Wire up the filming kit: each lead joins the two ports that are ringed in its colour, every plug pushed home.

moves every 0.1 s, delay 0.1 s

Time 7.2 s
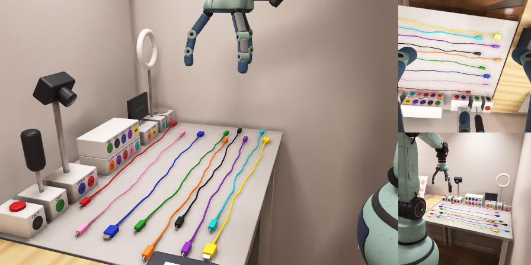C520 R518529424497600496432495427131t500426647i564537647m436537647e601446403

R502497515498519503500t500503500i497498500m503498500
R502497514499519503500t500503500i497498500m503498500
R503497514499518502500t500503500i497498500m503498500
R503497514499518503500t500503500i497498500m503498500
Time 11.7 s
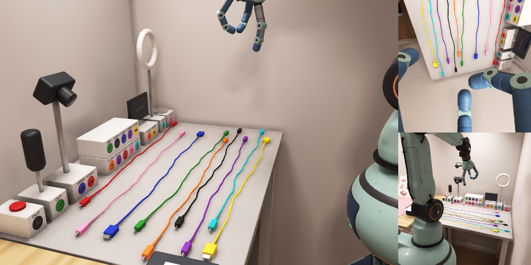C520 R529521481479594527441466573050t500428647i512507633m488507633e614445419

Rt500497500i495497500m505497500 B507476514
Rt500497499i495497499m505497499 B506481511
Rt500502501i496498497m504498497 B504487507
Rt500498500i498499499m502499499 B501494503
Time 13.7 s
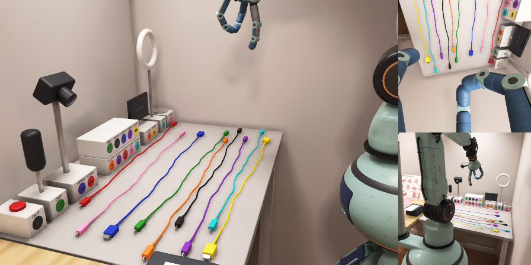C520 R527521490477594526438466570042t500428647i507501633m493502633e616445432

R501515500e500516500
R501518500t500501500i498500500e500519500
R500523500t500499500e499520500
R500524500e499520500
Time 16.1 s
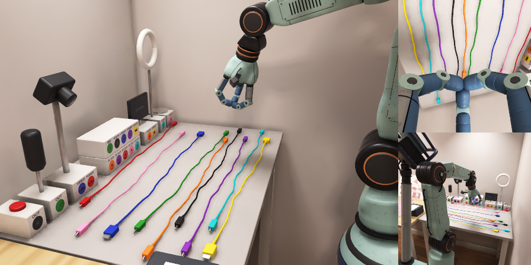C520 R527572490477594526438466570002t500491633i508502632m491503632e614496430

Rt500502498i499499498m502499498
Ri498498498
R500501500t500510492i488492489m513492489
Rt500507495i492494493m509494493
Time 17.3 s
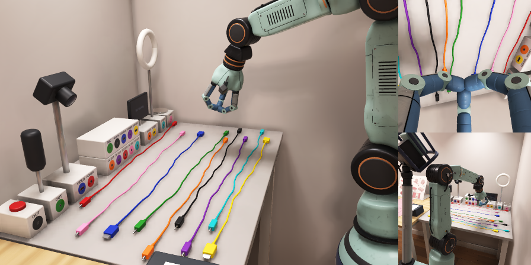C520 R516579507471592525431462561000t500492633i508503632m492503632e599499438

R472519546503491504500
R472518545503491504500
R472518545503491504500
R472518545502491504500
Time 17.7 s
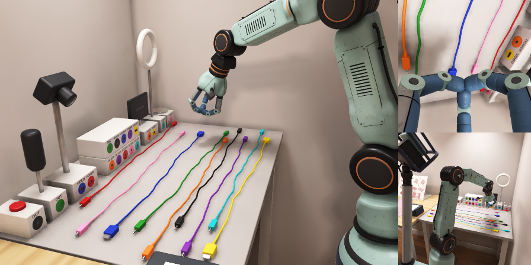C520 R503587527464590524425456550000t500492633i508503632m492503632e583504452

R471519545502491504500t500502499
R472518544503491504500
R471518545503491504500
R471518545502491504500
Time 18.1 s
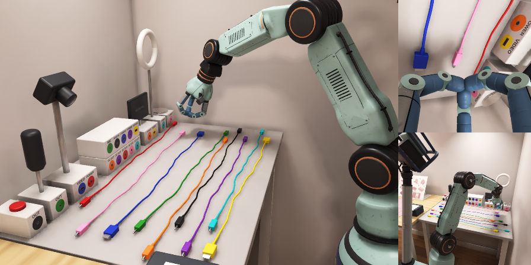C520 R491595546457587521421452539000t500492633i508503632m492503632e571514469

R472518544502491505500
R479514534501493504500m502498499
R486509522501496503500
R492503511501498502500
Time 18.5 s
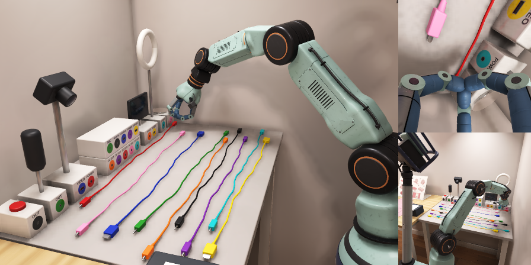C520 R480602564450585517420447528000t500492633i508503632m492503632e563529485

R497501503i498498499
hold
hold
Rt500504505i494497502m506496502
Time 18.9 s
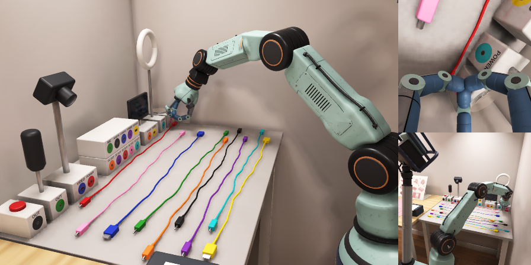C520 R478603566448584517420446526000t500492633i508502632m493503632e561532488

R500500500t500519496i500500505m500500505
Rt500523486i501501506m499501506
Rt500526477i504502506m496502506
Rt500525475i504500505m496500505
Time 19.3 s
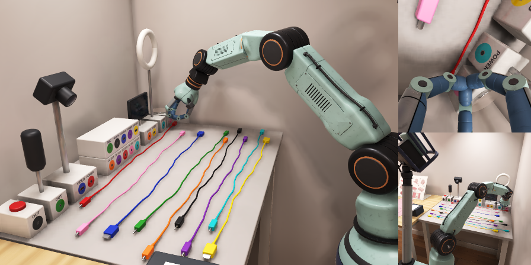C520 R478603566448584517420446526000t500499637i509506638m492507638e561532488

Rt500523474i503500505m497499505
Rt500511483i504502505m496501505
Rm497501503
Ri500501502
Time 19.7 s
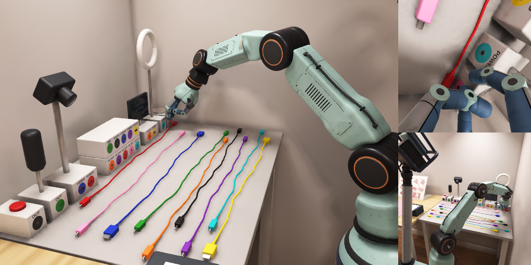C520 R478603566448584517420446526023t500526608i514507645m486508645e561532488

hold
Ri499500500
hold
R500502500
R498511497
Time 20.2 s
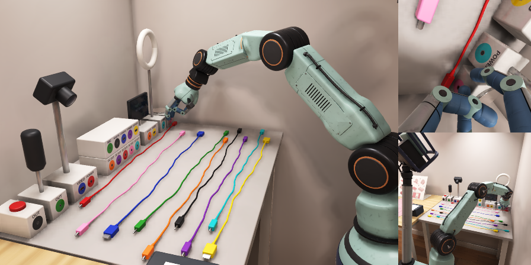C520 R478603566448584517420446526026t500529602i515508647m485508646e561532488

R497520495
R497520496
R500515499
R503509499
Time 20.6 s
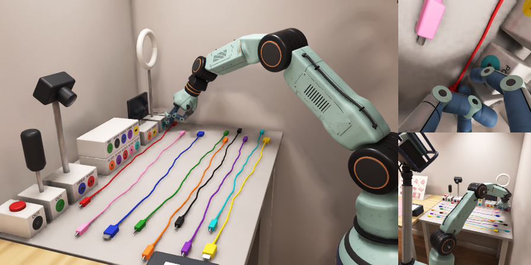C520 R477610565448584517420446526026t500528602i515508647m485508646e560533488

R506504498
R509501497m500499501
R512501496m499497501
R515500496m499496501
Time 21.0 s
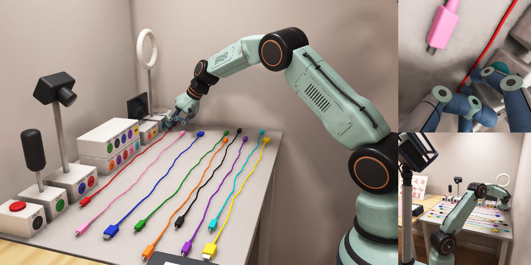C520 R479612564448584517420445526026t500529602i514509647m486510646e561531487

R517500495m498495500
R516501495m497494500
R512500496m498495499
R505491499m498496498
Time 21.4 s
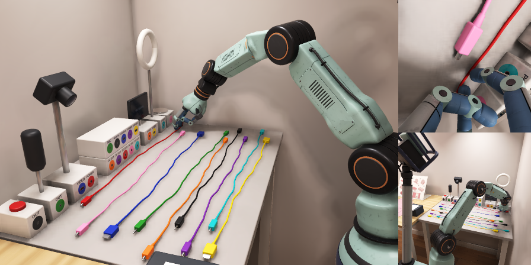C520 R486612562448584517420445526026t500528602i514508647m485508647e564527485

R500484500m500498497
R498487501m501502499
Rm501504501
hold
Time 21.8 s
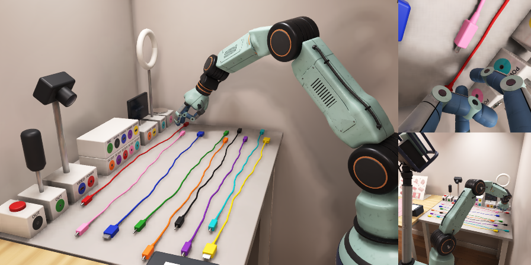C520 R487607562448584517420446526025t500529602i515508647m484505645e566525483

Rm501502501
Rt500489515i490494488m511495488
R500498500500502500500t500468530i489494486m512494486
R500495500500505500500
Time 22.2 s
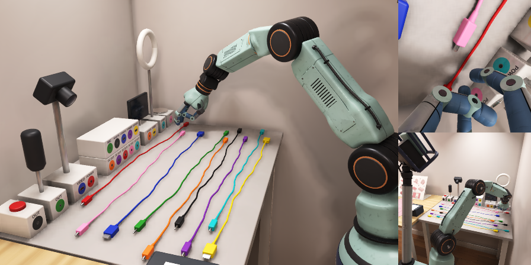C520 R487607562448584517420446526021t500527605i512507644m487507644e566525484

R500493499500507500500t500479515
R500493499500509500500
R500495500500510500500t500493507i490498493m510498493
R499497501500510500500t500495506i489497491m512497491
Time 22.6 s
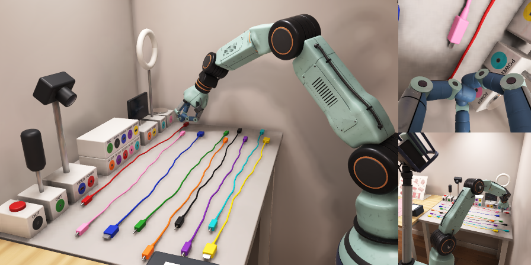C520 R487605562450584522423446534000t500506623i507500635m492500635e566523481

R500498501500511500500t500494508i491499494m509499494
R500499501500511500500t500492509i495501496m506501496
R500499501501510500500t500491509i496502497m504502497
R500499501501510500500t500491509i496502497m504502497
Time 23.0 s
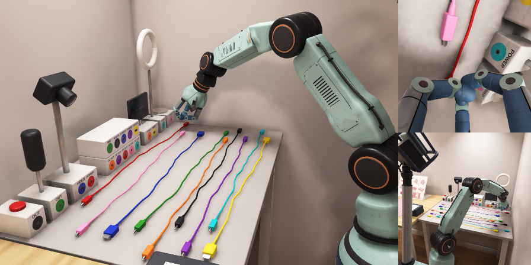C520 R487603563454584529430446546000t500506623i507500635m493500635e566522479

R500499500500510500500
R500499501500511500500i495501497m505501497
R500499501500511500500
R500499501500510500500
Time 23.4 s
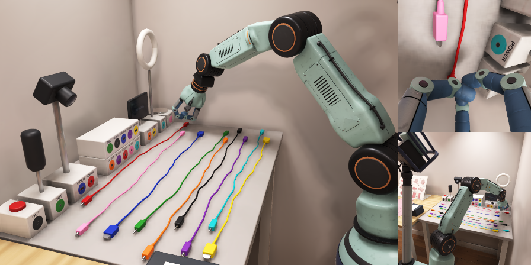C520 R487603563459584536438445556000t500505623i508500635m492500635e565521477

R500499501500510500500
R500499501500510500500
R500499501500510499500
R500499501500511499500
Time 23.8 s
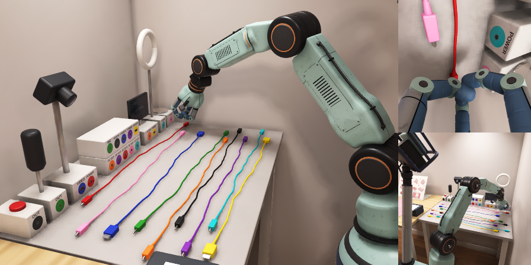C520 R488603564465584542447445565000t500505624i508500635m492500635e564521476

R500499501500511500500
R500499501500510500500
R500499501500510500500
R500499501500510500500
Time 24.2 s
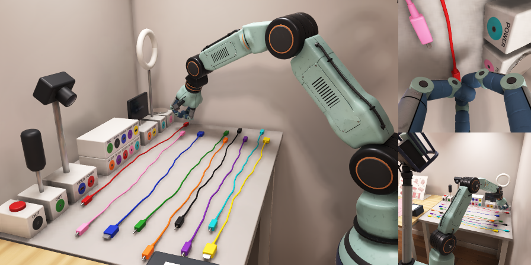C520 R488602564473584547457446572000t500505624i508500635m492500635e562522475

R500499501500510500500
R500499501500511500500
R499499501501511500500
R500500502501510500500
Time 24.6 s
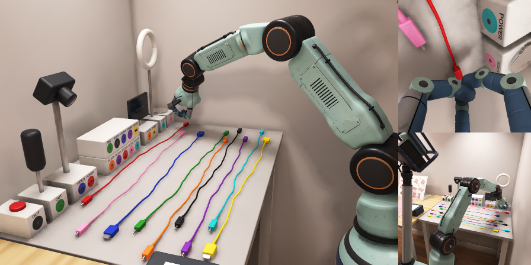C520 R488602565480584550469446578000t500505624i508500635m492500635e560524475

R500500502500510500500
R500500501500510500500
R500500501500510500500
R500500502500510500500
